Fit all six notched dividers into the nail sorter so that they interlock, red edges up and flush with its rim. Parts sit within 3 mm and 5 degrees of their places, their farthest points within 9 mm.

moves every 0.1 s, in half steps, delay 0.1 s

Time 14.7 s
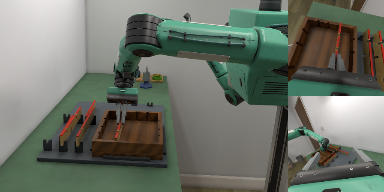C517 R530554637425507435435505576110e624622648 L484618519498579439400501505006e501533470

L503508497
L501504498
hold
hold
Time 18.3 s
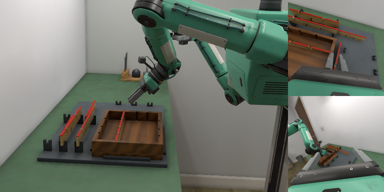C517 R530554638425507435435505576110e624622648 L490610561431573500500500600017e507514490

L507518511502512501500
hold
L503502500500502500500
L501498498
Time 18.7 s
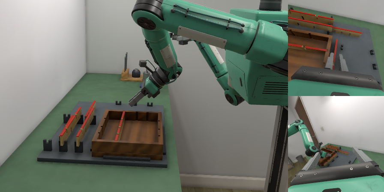C517 R530554638425507435435505576110e624622648 L491613563431572504505500600017e506515491

hold
hold
L500506497
L498514496498498499500
L497520497
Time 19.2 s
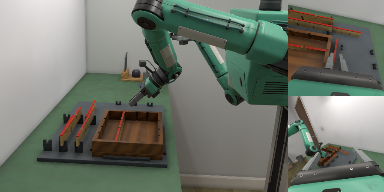C517 R530554637425507435435505576110e624622648 L491614563431572504506500600017e506516491

L498520499
L498522499
L497522497e493532496
L497520497e491540489
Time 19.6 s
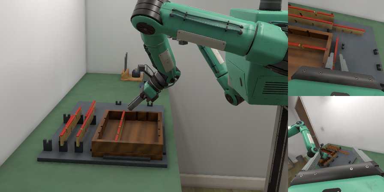C517 R530554638425507435435505576110e624621648 L490619563431573503505501600017e505521491

L498520496e492540491
L500520497e496530499
L498516499
hold
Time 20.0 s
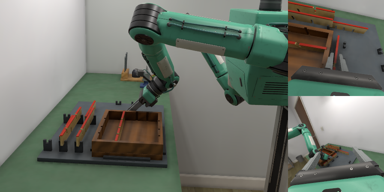C517 R530554637425507435435505576110e624621648 L489624563432573503505501600017e504527490

L501502498
hold
hold
L503498497500500500483
hold
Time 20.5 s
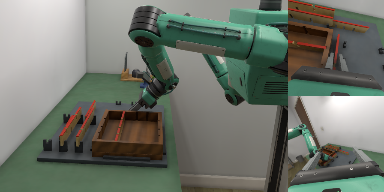C517 R530554637425507435435505576110e624621648 L489625563432573503505501600017e504528490

hold
L501496498
hold
hold
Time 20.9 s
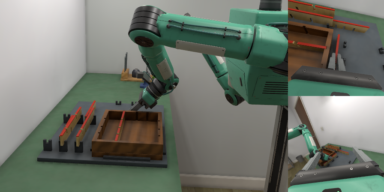C517 R530554637425507435435505576110e624621648 L489624563432573503505501600006e504528490

hold
L501484498
L501468498
L504446498
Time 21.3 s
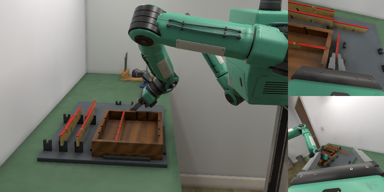C517 R530554638425507435435505576110e624621648 L489622563432573503505501600006e504527490

L504430495
L503426481e506446471
L502436460e506446458
L501458430e503456434
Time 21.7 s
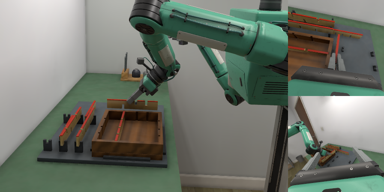C517 R530554638425507434435506576110e624622648 L489607559432573503505501600006e505515483

L501478406e502472418
L501492391e503480406
L502496386e507484401
L502500389e512486403
